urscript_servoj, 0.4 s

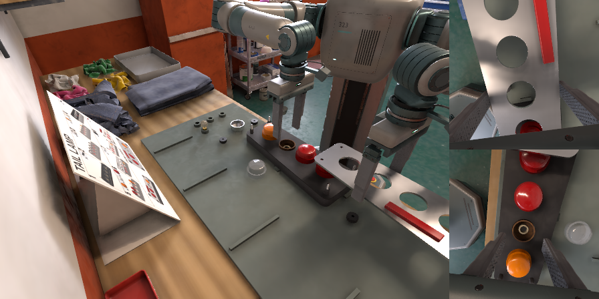R joints 103 15 -95 89 102 -89 -1, 615 -8 101, 0 -1 -100, 96 -27 0, 68. L joints 94 37 -83 81 -88 100 -64, 695 264 105, 0 0 -100, 95 -31 0, 122. Torso joints 580. Base. Camera 1211 284 546, -58 -53 -62, -64 77 -7
servoj([1.7941, 0.2660, -1.6649, 1.5554, 1.7838, -1.5461, -0.0209]) # right
rq_move(120) # right
servoj([1.6446, 0.6457, -1.4404, 1.4171, -1.5432, 1.7487, -1.1094]) # left
rq_move(11) # left
set_torso([0.580])
set_base([0.000, 0.000, 0.0000])

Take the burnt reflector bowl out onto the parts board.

servoj([1.7309, 0.2543, -1.6885, 1.5691, 1.7237, -1.4963, 0.0026]) # right
servoj([1.6457, 0.6459, -1.4408, 1.4191, -1.5445, 1.7495, -1.1079]) # left
rq_move(31) # left
set_base([0.000, 0.000, 0.0001])
